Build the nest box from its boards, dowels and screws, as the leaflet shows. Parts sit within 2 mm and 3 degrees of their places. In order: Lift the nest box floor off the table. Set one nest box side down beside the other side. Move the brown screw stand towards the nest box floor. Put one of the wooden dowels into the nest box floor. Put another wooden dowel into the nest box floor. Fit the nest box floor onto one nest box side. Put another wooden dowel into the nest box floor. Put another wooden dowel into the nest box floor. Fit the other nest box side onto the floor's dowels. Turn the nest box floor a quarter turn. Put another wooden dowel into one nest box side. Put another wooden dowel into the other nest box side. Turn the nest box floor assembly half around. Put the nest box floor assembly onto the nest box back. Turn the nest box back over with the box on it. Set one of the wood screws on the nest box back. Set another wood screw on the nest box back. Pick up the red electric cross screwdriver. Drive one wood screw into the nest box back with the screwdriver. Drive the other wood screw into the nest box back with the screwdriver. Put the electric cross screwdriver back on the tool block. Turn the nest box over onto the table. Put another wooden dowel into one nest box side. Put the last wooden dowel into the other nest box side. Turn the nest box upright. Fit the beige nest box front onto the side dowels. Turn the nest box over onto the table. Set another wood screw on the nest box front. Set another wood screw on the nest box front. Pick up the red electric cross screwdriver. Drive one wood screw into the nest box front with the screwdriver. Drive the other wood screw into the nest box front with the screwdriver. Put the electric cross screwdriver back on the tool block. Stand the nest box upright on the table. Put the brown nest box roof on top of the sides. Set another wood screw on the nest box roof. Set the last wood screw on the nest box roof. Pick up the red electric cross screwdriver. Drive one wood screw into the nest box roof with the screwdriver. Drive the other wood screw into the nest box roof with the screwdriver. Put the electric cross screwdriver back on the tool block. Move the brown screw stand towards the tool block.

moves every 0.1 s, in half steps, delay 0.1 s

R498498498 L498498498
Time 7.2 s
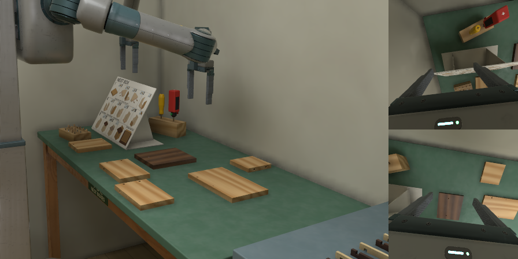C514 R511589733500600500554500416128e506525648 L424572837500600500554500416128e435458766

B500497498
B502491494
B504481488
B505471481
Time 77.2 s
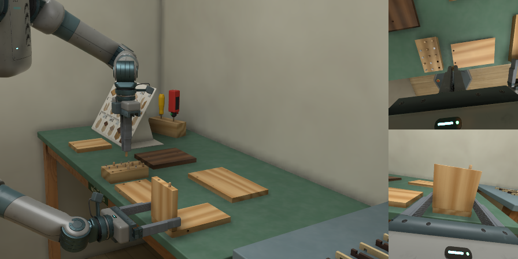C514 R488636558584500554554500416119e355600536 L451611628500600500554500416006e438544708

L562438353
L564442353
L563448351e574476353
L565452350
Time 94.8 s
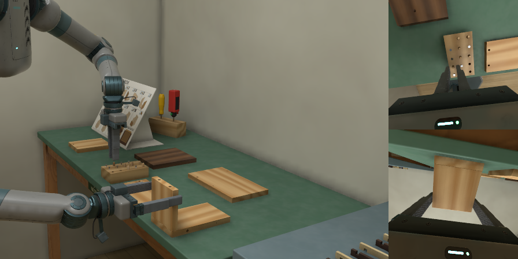C514 R488620558584501555445500584119e354595498 L433633662500600500553500416020e405540738

L498524498
hold
hold
hold
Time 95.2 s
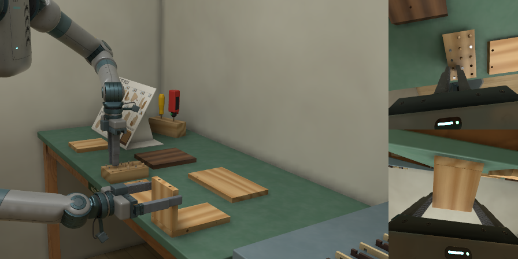C514 R488620558584501555445500584119e354595498 L433637662500600500553500415020e405542737

L498498500500500500480
hold
hold
hold
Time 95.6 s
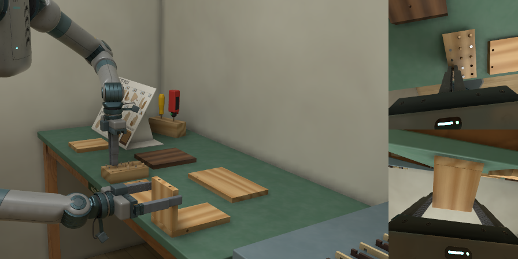C514 R488620558584501555445500584119e354595498 L433637662500600500553500415006e405542737

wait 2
L500472498
L501446496
L506422482
L516414462e544480486
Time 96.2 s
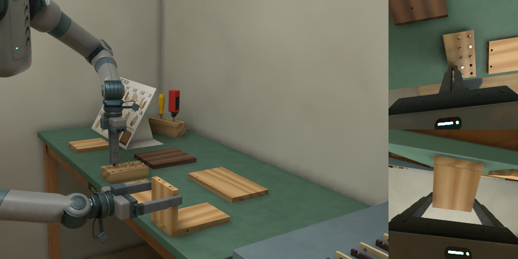C514 R488620558584501555445500584119e354595498 L433632662500600500553500416006e405540738

L533414429e579494458
L549416397
L560424374
L566430363
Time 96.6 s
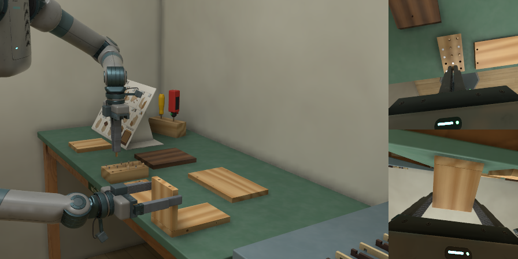C514 R488620558584501555445500584119e354595498 L439619650500600500553500415006e420540729

L569438358
L570442355e620508365
L570446353e612498358
L570450351e603492354
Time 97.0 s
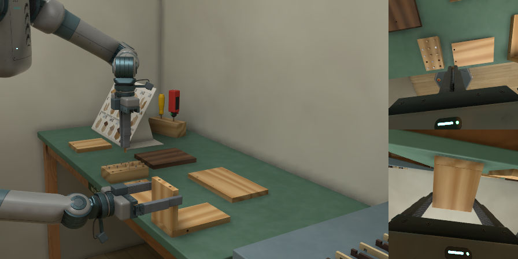C514 R488620558584501555445500584119e354595498 L449610630500600500553500415006e435542714

L570452351e590490353
L571456351e580486351
L571458351e570482351
L571462351e561478349
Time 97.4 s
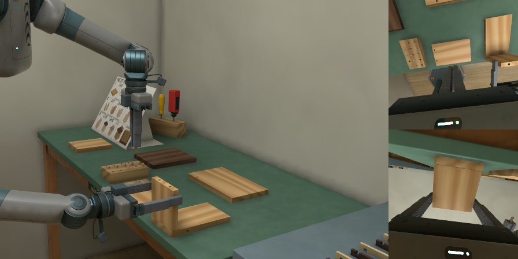C514 R488620558584501555445500584119e354595498 L461602607499600500553501415006e450541690

L573464351e551474349
L571468351e542470347
L573472351
L573478351
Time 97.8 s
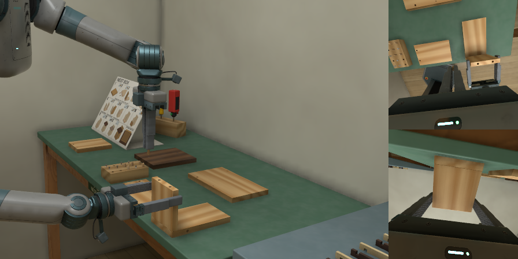C514 R488620558584501555445500584119e354595498 L473597582499600500553501415006e460537665

L572490353
L568502362
L552524394
L534540433
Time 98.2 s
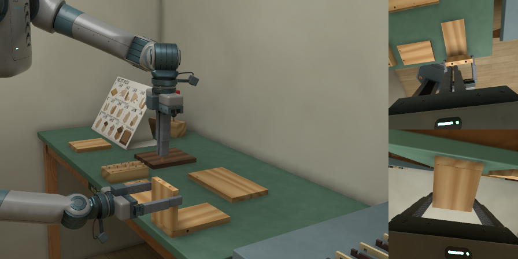C514 R488620557584501555445500584119e354595498 L486595555499600501553501415006e461531634

L517538467
hold
hold
hold
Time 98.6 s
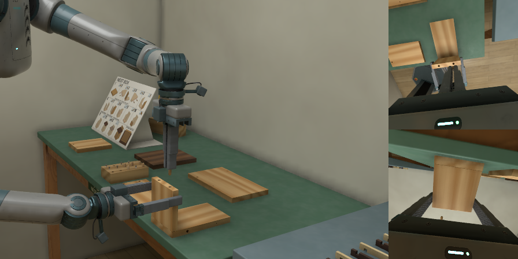C514 R488620557584501555445500584119e353595498 L489600549500600500553500415006e460533629

hold
hold
hold
hold
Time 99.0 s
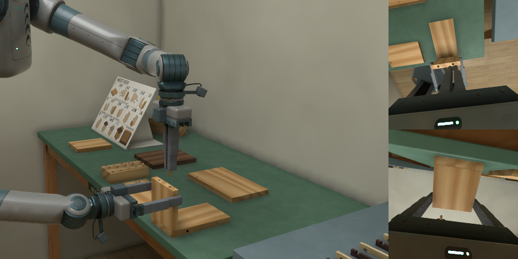C514 R488620557584501555445500584119e353595498 L489600549500600500553500415006e460533629

L497498505
L497498507
hold
hold
hold
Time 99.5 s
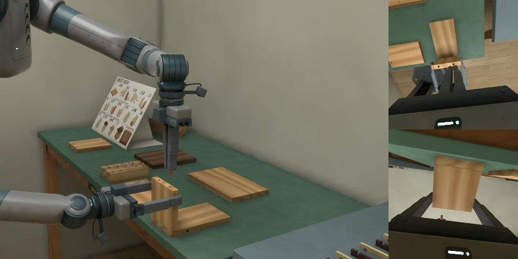C514 R488620557584501555445500584119e353595498 L489600549500600500553500415006e460533630

L498512500500498500500
L498526498e494508491
L496536499e493510489
L498534498
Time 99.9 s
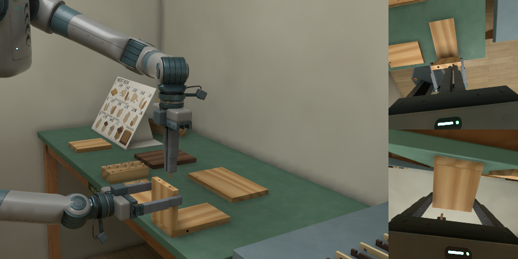C514 R488620557584501555445500584119e353595498 L489604549500600500554500416006e459534629

L498530500
L498524502
L498522502
L498520502
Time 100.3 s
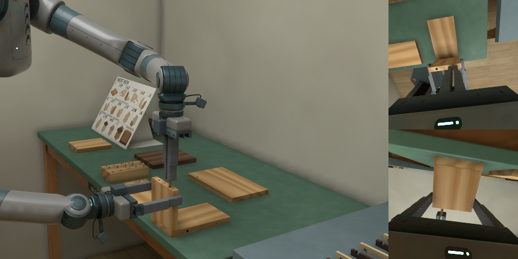C514 R488620557584501555445500584119e353595498 L489609549500600500554500416006e458536628

L497514503
hold
hold
L498508502500500500511
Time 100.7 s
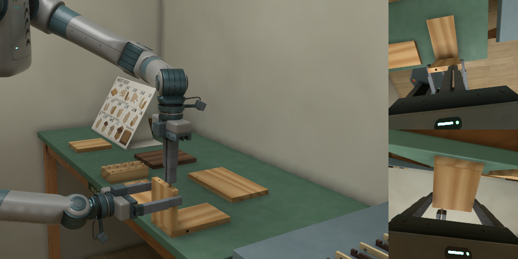C514 R488620557584501555445500584119e353595498 L489610549500600500554500416006e458537628

hold
hold
hold
L497492503
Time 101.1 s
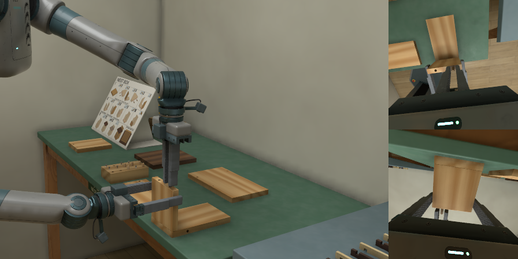C514 R488620557584501555445500584119e354595498 L489611549500600500554500416017e458537628

L497474503
L498456502
L498458502
hold
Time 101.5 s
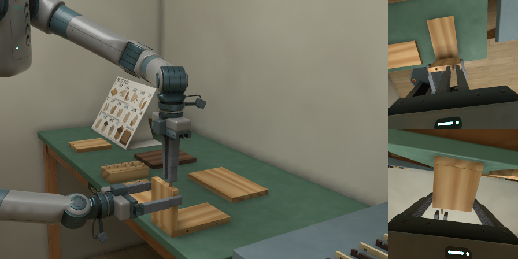C514 R488620557584501555445500584119e353595498 L489607549500600500554500416017e458536629

hold
hold
L498496500500500500483
hold
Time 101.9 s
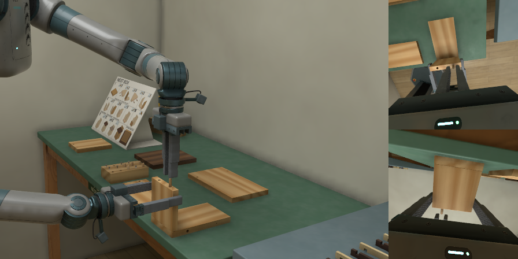C514 R488620557584501555445500584119e353595498 L489605549500600500554500416015e459535629

hold
L497498503
L497500503
L497510503
L498522502
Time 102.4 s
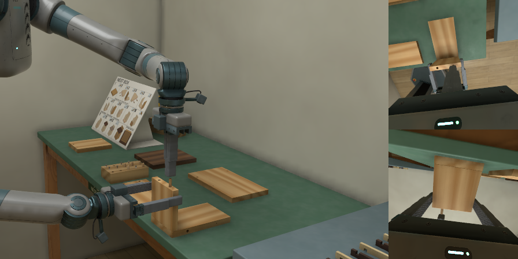C514 R488620557584501555445500584119e353595498 L489606549500600500554500416000e459535629

L498532500
L498536500
L498542502
L498548502
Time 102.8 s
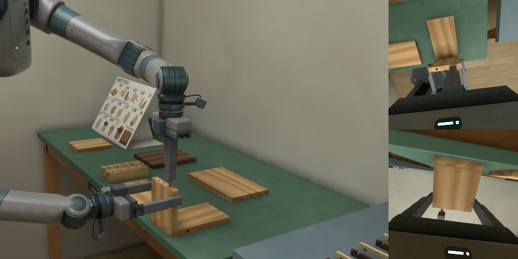C514 R488620557584501555445500584119e354595498 L489609549500600500554500416000e458537628

L498544502
hold
hold
L498534502
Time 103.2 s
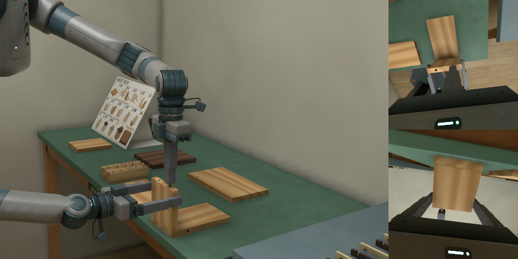C514 R488620557584501555445500584119e354595498 L489610549500600500554500416000e457537627

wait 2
L498508502
L497486505e508490508
L493466514
L486448530
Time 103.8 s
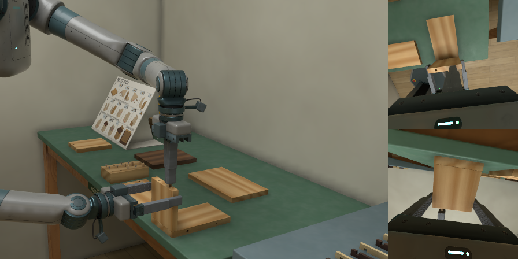C514 R489620557584501555445500584119e354595498 L489609549500600500554500416000e458537628

L471444562
L459458593500500500520
L449476622
L444490637e499516644
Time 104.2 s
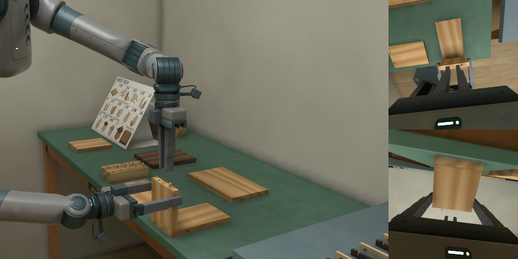C514 R488620557584501554446500584119e353595498 L484602561501600500554500416020e460537643

L440500646e491516652
L437508649e480516652
L435514650e470518650
L435518650e459516648
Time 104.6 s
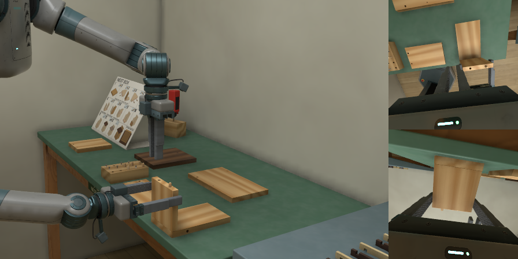C514 R488620557584501555445500584119e353595498 L475603584501600500554499416020e458539668

L437522649e450514646
L437526649e442510646
L437530649
L438532647
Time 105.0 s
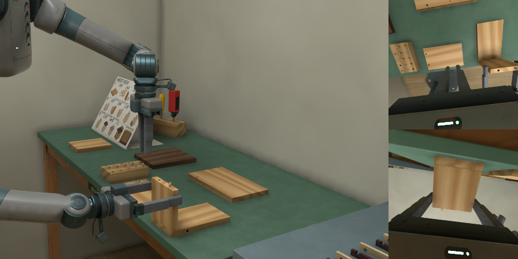C514 R488620557584501555445500584119e353595498 L465607608501600500554500416020e449541692

L438534645
L440538644
L439544642e403490628
L440550638e400486621
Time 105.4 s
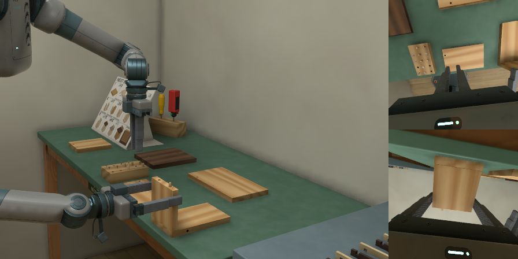C514 R488620558584501555445500584119e353595498 L456613632500600500554500416020e435542714

L445560629e401486606
L451568613
L465572582
L478568550
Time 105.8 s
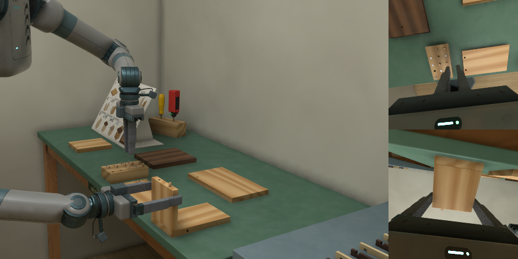C514 R488620558584501554446500584119e354595498 L448624651500600500554500416020e420540729

L491548523
L495526507
hold
hold
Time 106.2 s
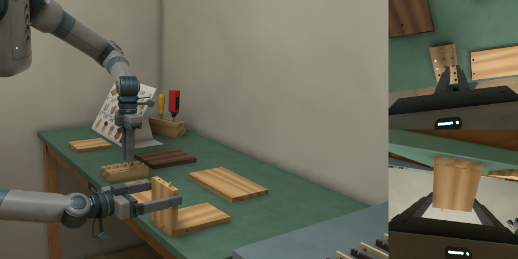C514 R488620558584501555445500584119e354595498 L447630654500600500554500416020e417542730

hold
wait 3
L499498496
hold
L499498496
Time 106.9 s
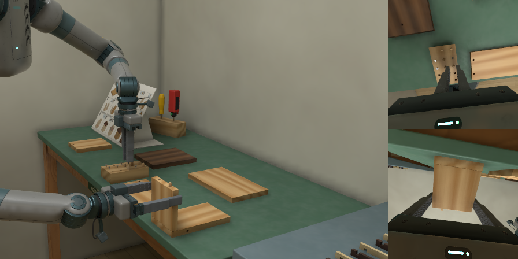C514 R488620558584501555445500584119e354595498 L447630653500600500554500416020e417542730

hold
hold
hold
L498512500500502500500
L500526500
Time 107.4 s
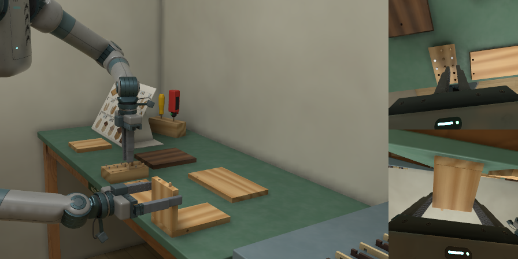C514 R488620558584501555445500584119e354595498 L447630653500600500554500416020e417542729

L498536500
L500536498
L498524500500500498500
L498514500
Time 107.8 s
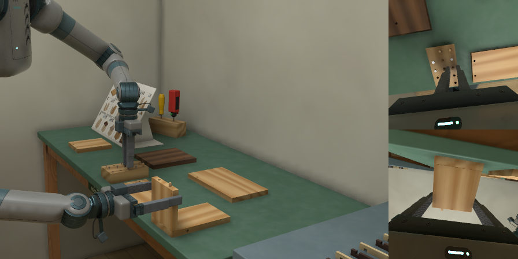C514 R488620558584501555445500584119e354595498 L447636653500600500553500415020e416545728

hold
hold
hold
L498498498500500500480
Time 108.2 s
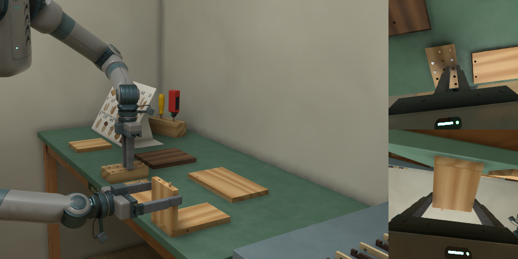C514 R488620558584501555445500584119e354595498 L447637653500600500553500416020e416545728

hold
hold
hold
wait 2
L500472500
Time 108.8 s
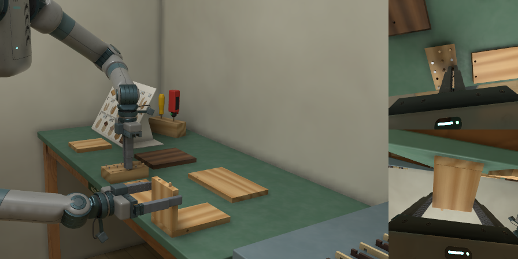C514 R488620558584501555445500584119e354595498 L447637653500600500553500416006e416545728

L500446498e512472510
L505420485
L511410465
L523406429
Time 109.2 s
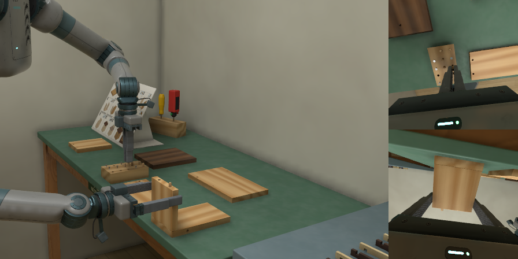C514 R488620558584501555445500584119e354595498 L448627651500600500554500416006e419541729

L537406398
L545412371e609498400
L548420358e613498383
L551428351e610496369
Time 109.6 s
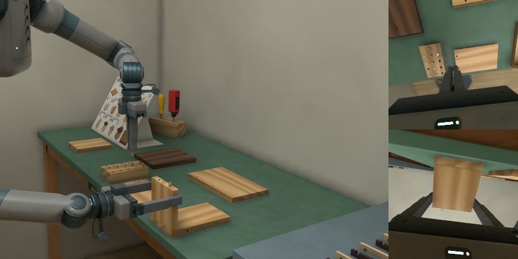C514 R488620558584501555445500584119e354595498 L454614636500600500554500416006e429541720

L551434349e603494363
L553438349
L552442347
L554448347
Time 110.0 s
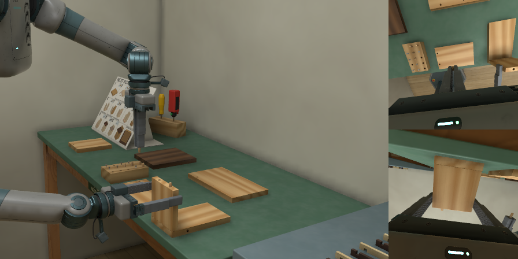C514 R488620558584501555445500584119e354595498 L464603609500600500553501416006e450540692

L554452345
L553458343e554474345
L553466343e543472343
L554480345e531474344
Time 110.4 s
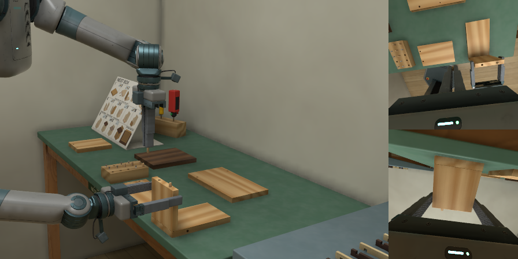C514 R488620558584501555445500584119e354595498 L472596587499600501554501416006e458537673

L552494353e517482353
L538520387e503496385
L525538427
L513538466
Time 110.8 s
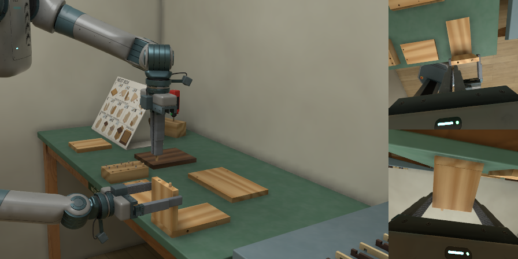C514 R488620557584501555445500584119e354595498 L479596564499600501554501416006e462534648

hold
hold
hold
hold
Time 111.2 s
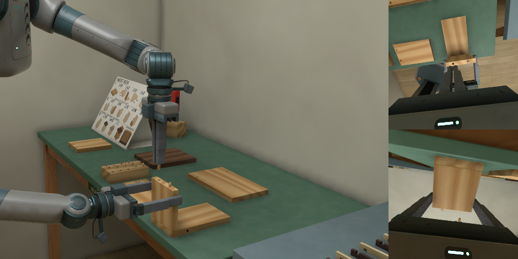C514 R488620557584501555445500584119e353595498 L481600561500600500553500415006e461536644

hold
hold
L497498503
L497498505
hold
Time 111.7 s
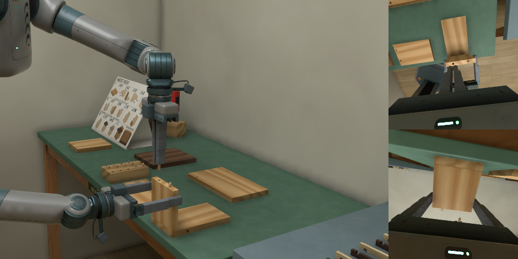C514 R488620557584501555445500584119e354595498 L481601561500600500553500415006e461536644

L497498505
hold
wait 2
L498512502
L500526500
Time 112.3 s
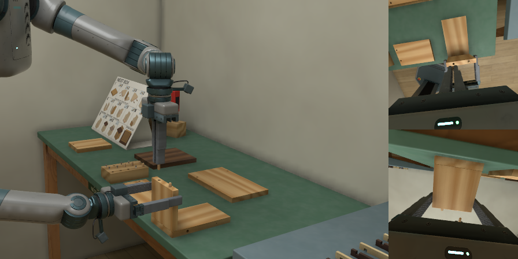C514 R488620557584501555445500584119e353595498 L481601562500600500553500415006e461536644

L500536500
L500534500
L498530500
L498526502
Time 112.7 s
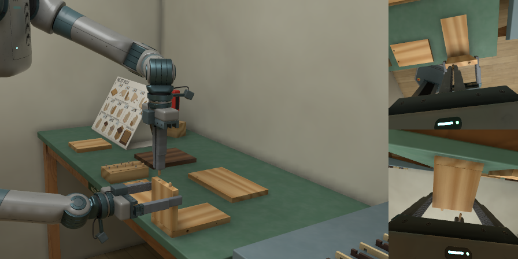C514 R488620557584501555445500584119e353595498 L481605562500600500553500415006e460538644

L498522502
L498520502
L498514502
L498510502500498500500
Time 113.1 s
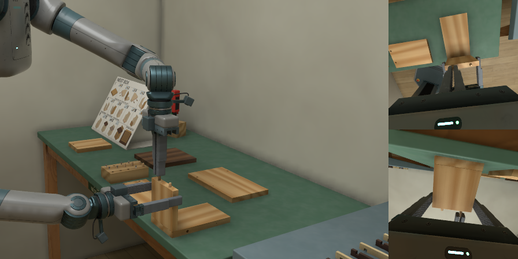C514 R488620557584501555445500584119e354595498 L481610562500600500553500415006e459540644

hold
hold
hold
L498506502500500500511
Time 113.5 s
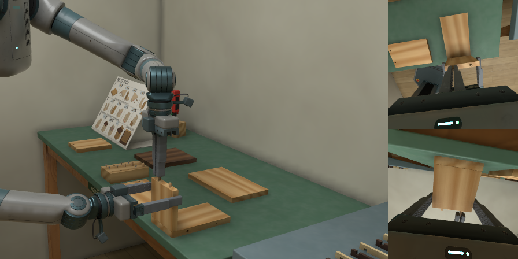C514 R488620557584501555445500584119e354595498 L481610562500600500554500416006e459540643

hold
hold
hold
L497486503
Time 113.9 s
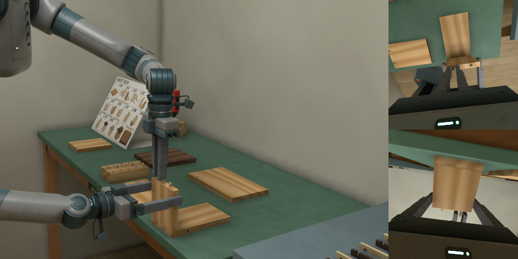C514 R488620557584501555445500584119e354595498 L481611562500600500554500416017e458541643

L497466503
L498458502
L498466502
hold
